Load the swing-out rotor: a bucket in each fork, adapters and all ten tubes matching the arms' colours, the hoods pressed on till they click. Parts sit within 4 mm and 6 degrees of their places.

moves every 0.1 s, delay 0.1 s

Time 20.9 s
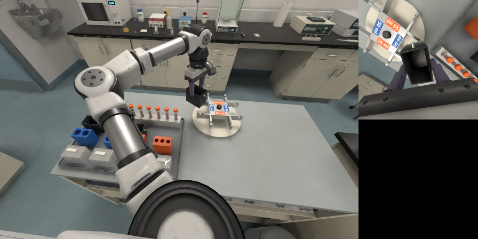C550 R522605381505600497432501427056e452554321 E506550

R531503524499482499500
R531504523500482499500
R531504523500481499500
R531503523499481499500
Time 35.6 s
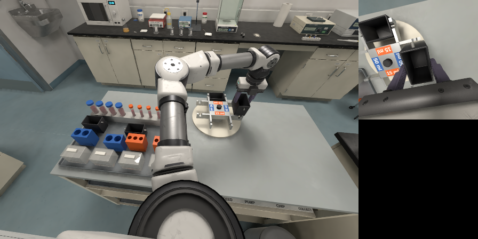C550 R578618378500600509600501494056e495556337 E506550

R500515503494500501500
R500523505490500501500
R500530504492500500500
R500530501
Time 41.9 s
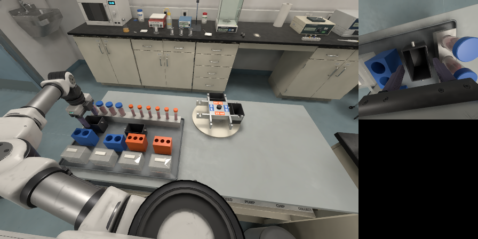C550 R391636362500600499511501599069e417566276 E506550

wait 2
R500499500500500500460
R500500500500500500460
R500500500500500500460
hold
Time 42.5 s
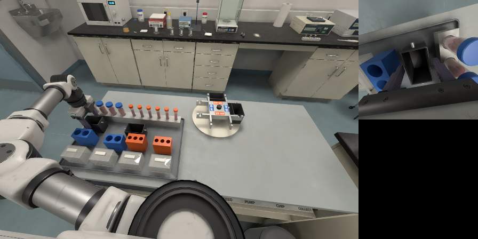C550 R391638362500600499511501599069e417568276 E506550

hold
R499500500500500500460
R499500500500500500490
R500500500500500500490
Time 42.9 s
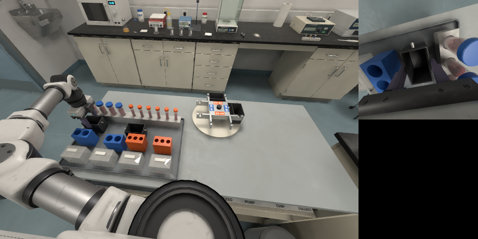C550 R391638362500600499511501599056e416568276 E506550

R500500500500500500490
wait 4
R500486500
R500471500
R501462500
R501461500
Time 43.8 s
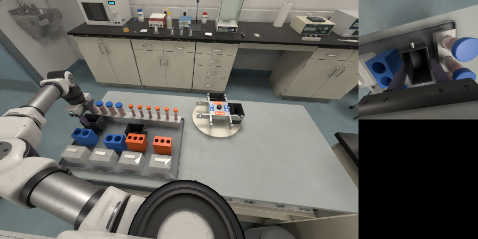C550 R391633362500600499511501599056e417565276 E506550

R501462500
R502463501
R507464502
R514466502500501500500
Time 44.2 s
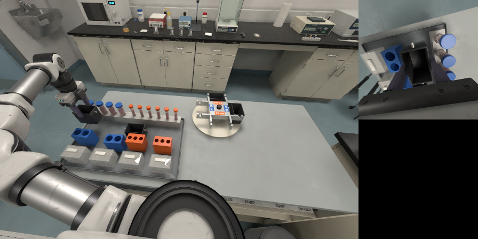C550 R391617362500600499511501599056e418557276 E506550

R526472504501507500500
R536479505501514501500e502489494
R546488507501517501500e501494497
R552494508501518501500
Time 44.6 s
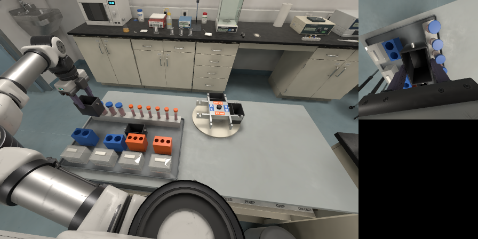C550 R401605364499600500521500598056e420550275 E506550

R555497508501518500500
R556498508500518500500
R556498508500518500500
R556498508501517501500
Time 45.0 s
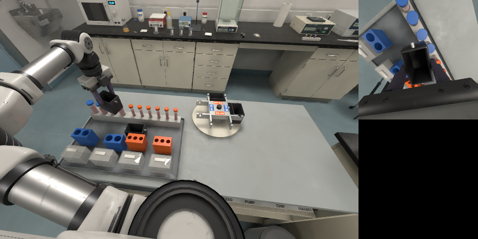C550 R421603366498600502543499590056e421548276 E506550

R556498508501517501500
R556498508501518500500
R556498508501518500500
R556497508501518500500
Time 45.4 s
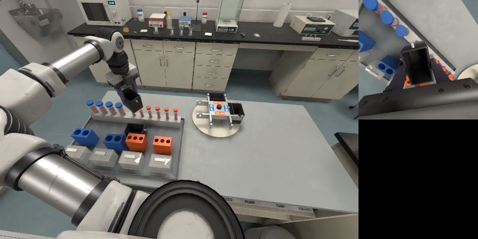C550 R448603370498600503568499573056e423547282 E506550

R556497508501517501500
R557498508501517501500
R556498508501518501500
R556498508501518500500
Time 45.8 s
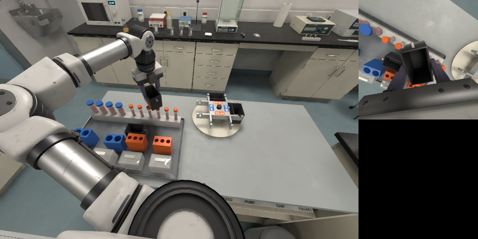C550 R472602374497600505585499553056e429545292 E506550

R556498508501517500500
R557498507501518500500
R556498507501518501500
R556498508501517501500
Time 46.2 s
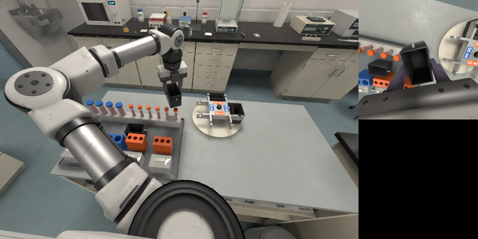C550 R496602377498600507596499529056e438545304 E506550

R555499508502518501500
R553502507502518500500
R542511506501514500500e523512523
R530520504500509500500e517515518
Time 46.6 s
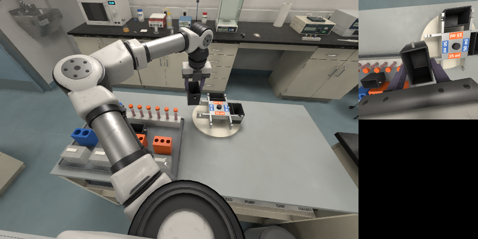C550 R520602380499600509600501502056e451545317 E506550

R517526502500505500500
R508525501
R502515500
hold
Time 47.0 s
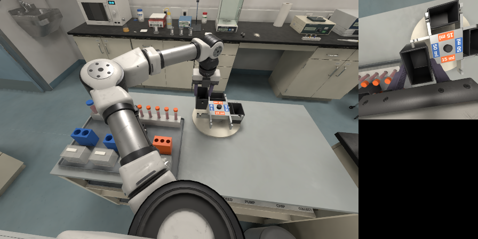C550 R528612382500600509600501493056e456551323 E506550

hold
hold
hold
R499506500
R499512500501500500500
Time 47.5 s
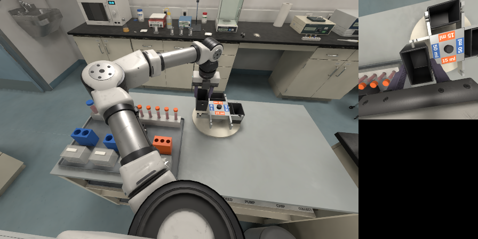C550 R529613381500600509600501493056e456552323 E506550

R499512498
R500507497
R500506499
R500508501498500500500
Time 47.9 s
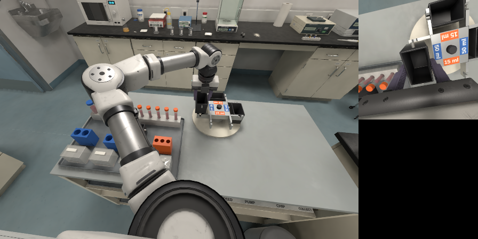C550 R528618381500599510600501493056e455554323 E506550

R500516504494500501500
R500524505490500501500
R500529504
R500529502
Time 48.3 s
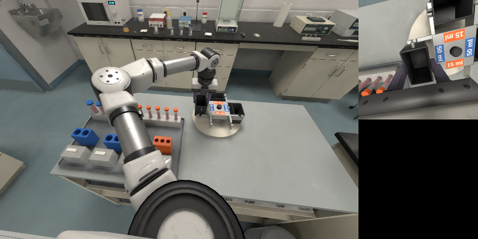C550 R528624382499600502600501493056e458558326 E506550

R499523500
R500517499500500500500
R499509500
hold
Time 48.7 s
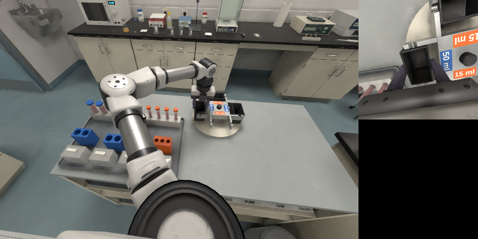C550 R528635383499600500600501493056e458563327 E506550

hold
R500501500500500500510
hold
hold
hold
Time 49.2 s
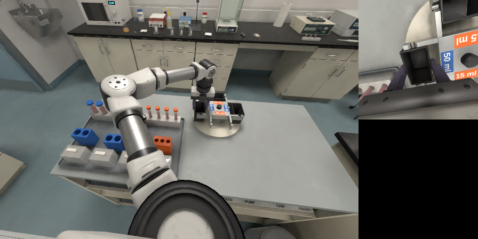C549 R528635383499600500600501493056e458564328 E506550

hold
hold
R499493500
R498480499
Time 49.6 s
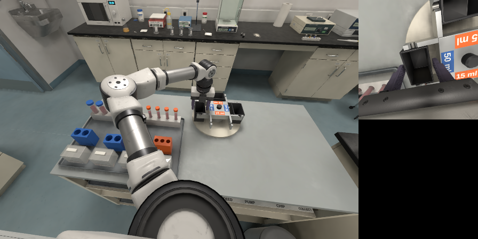C550 R528636383499600500600501493066e458564327 E506550

R494471498500500500460
R489470496500501500500
R485475495499506500500
R481482494499513500500
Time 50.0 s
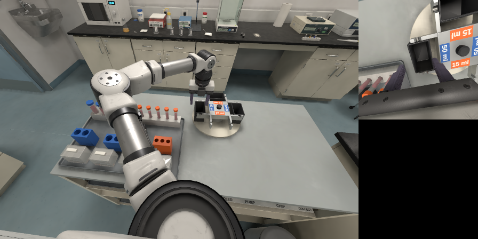C550 R525624381499600500600501492066e456559325 E506550

R478488493500517500500
R474492492500518500500
R470495490500518500500
R468498489500519500500
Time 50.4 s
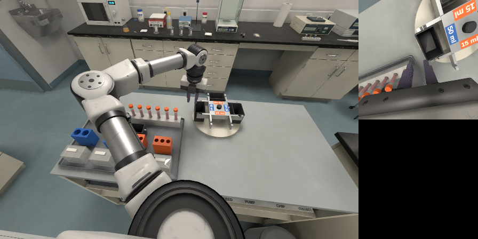C550 R515619378500600500595500468026e449556319 E506550

R467499490500519500500
R467499490499518500500
R467499489499518500500
R468499489500519500500
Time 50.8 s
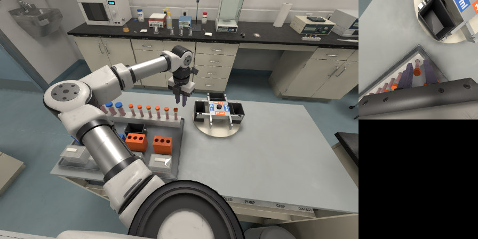C550 R501619374500600500582500443026e439557311 E506550

R468499489500519501500
R467499489500518501500
R467499489499518500500
R467499489499518500500
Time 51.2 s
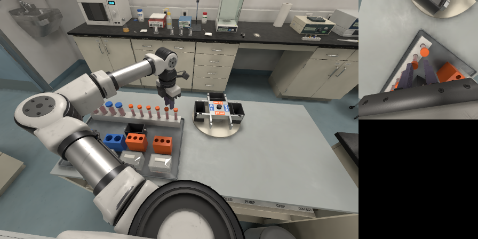C550 R487618369500600500563500423026e430558301 E506550

R467499489500519500500
R467499489500519500500
R467499489500518500500
R467499489499518500500
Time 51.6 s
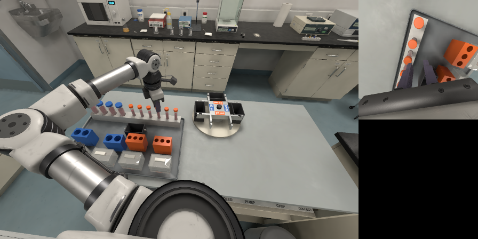C550 R473618364500600500539500408026e423560290 E506550

R467498489499519500500
R467498490500519500500
R467499489500518501500
R467499489500518501500
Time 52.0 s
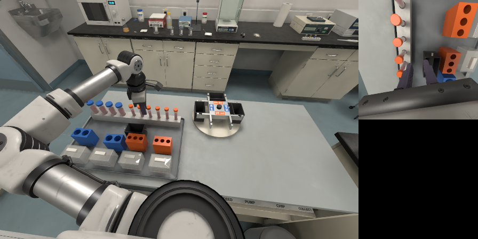C550 R459617360500600499513499401026e419562280 E506550

R472502491500516500500
R480508493500512500500
R489510496499507500500
hold
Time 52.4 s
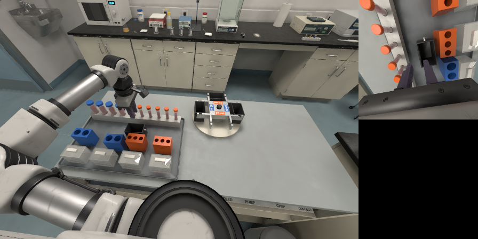C550 R448619356500600499492499400026e416564273 E506550

hold
hold
hold
R500513500501499500500
R500525499
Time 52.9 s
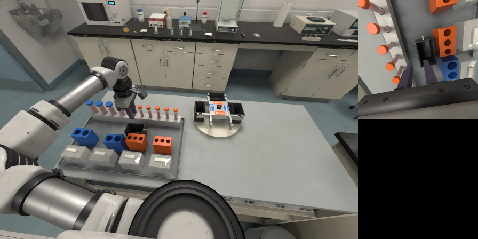C550 R448620356500600499491499400026e416565272 E506550

R499532499
R499532500
R500529500e499516500
R500522500e499513499
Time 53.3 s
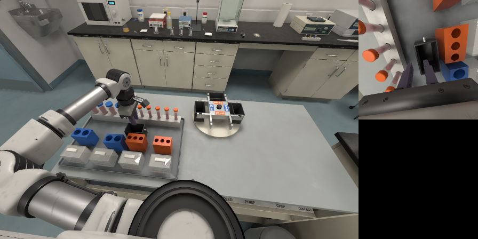C550 R448630356500600499492499400026e415571272 E506550

R500512500e500507501
Re500503500
hold
R500500500500500501474
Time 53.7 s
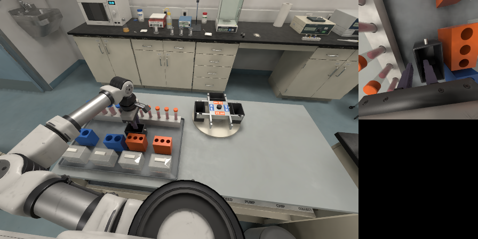C550 R448637356500600499492499400026e415574272 E506550

hold
R500500500500500500500
hold
hold
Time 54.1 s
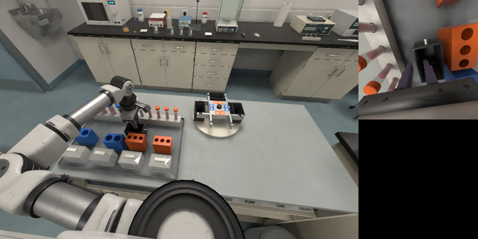C550 R448637356499600499492499400026e415574272 E506550

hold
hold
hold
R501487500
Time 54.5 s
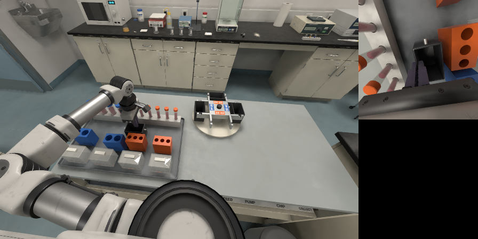C550 R448637356500600500492500400004e415574272 E506550

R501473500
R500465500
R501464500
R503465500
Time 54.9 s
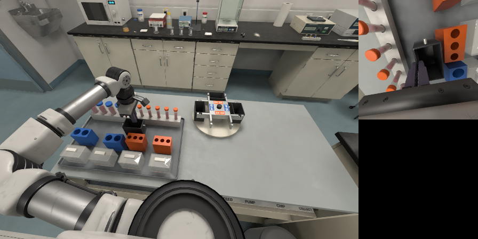C550 R448626356500600500492500400005e415569272 E506550

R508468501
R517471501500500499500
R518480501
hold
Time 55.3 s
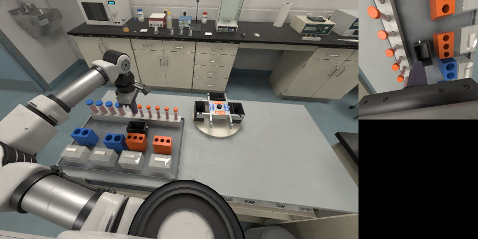C550 R452614356500600500492500400000e416562273 E506550

hold
hold
R495507494500498500540
R490514489500496500540
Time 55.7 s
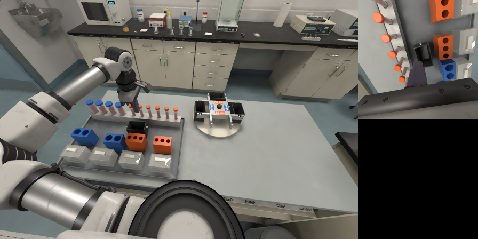C550 R454612356500600500492500400000e417561274 E506550

R491517490500497500540
R494516494500498500540
R498510497500499500540
R499503499500500501533
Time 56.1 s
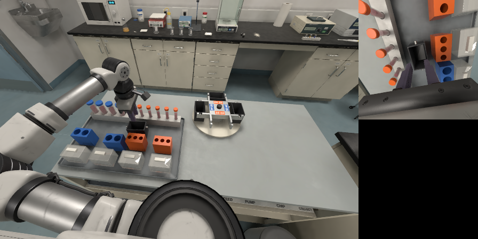C550 R450619352500600500496500400036e415564269 E506550

R500500500
hold
hold
hold
R500512500
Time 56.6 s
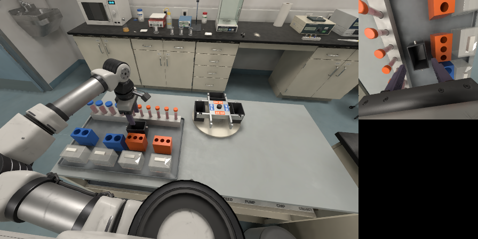C550 R451619352500600500496500400062e415564269 E506550

R500525500499500499500
R501532500
R500532500
R500528500
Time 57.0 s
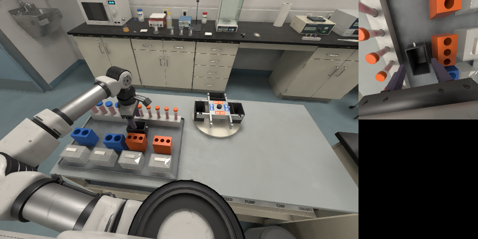C550 R451628352501600499496499400062e415568270 E506550

R500522500
R500512500
R500504500
hold
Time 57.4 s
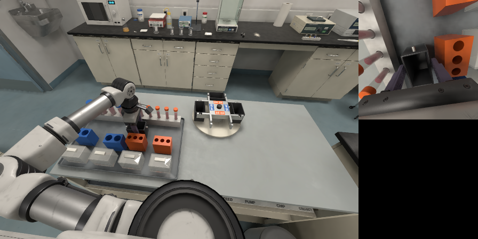C550 R451637352501600499496499400062e414573270 E506550

R500500500500500501460
R500500500500500501460
R500500500500500500460
hold
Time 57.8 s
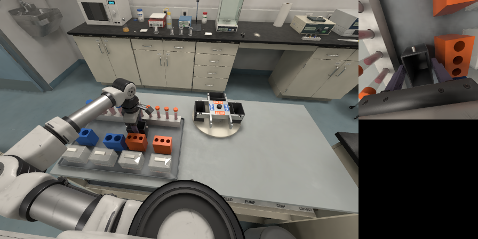C550 R451637352500600499496499400062e414573270 E506550

R499499500500500500460
R500500500500500500490
R500499500500500500490
R500499500500500500490
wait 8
R502485500
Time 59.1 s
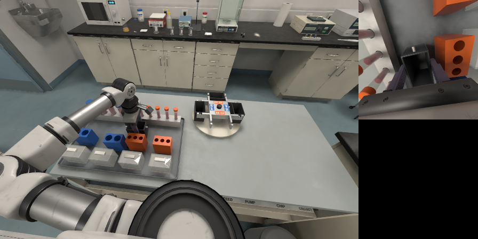C550 R451637352500600499496499400056e414573270 E506550

R504472500
R510466500
R517468500
R531472502500501499500
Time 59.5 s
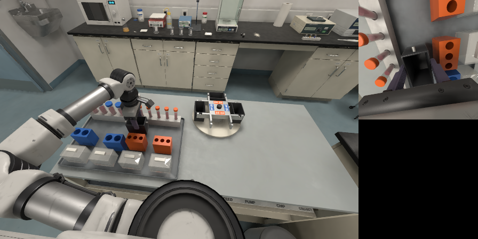C550 R454626352500600499496499400056e415568271 E506550

R544478502500501498500
R552486502500500498500
R554491502500500498500
R555493503500500498500
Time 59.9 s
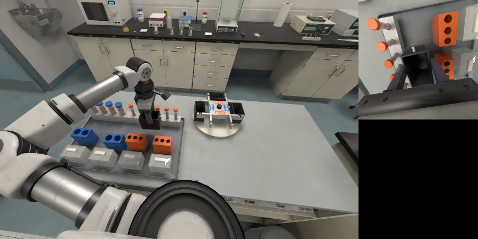C550 R472619353502600499496499400056e418563279 E506550

R555492502500501498500
R555492502500501498500
R555493502
R555493502500500498500
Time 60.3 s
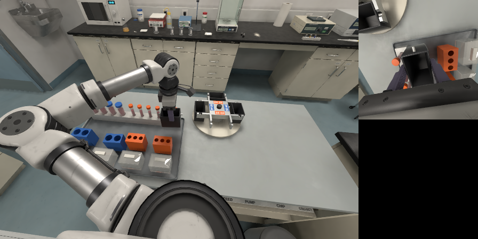C550 R496616354504600499495499400056e425560293 E506550

R555493502e525499535
R554493502500500498500e527500534
R555493502500501498500e531495533
R555492502500501498500
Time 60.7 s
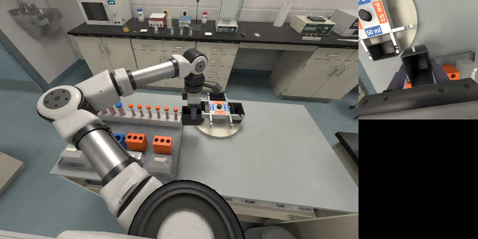C550 R516613355506600498495499400056e436559308 E506550

R555492502500500498500
R554493502501500498500
R552494502
R541500501500500499500
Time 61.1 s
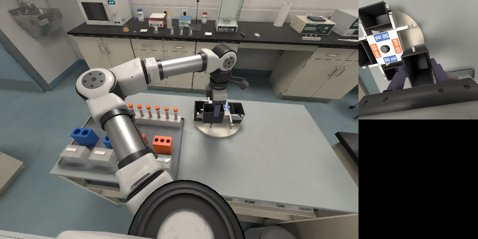C550 R542610356509600499494499400056e451556321 E506550

R528506500500500499500
R513506500
hold
hold
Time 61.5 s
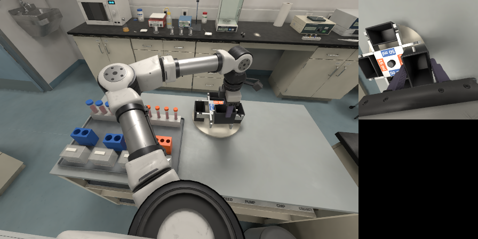C550 R553612356509600499494499400056e462556327 E506550

hold
R500499500
hold
R500501500
R500505500499501500500
R500508500
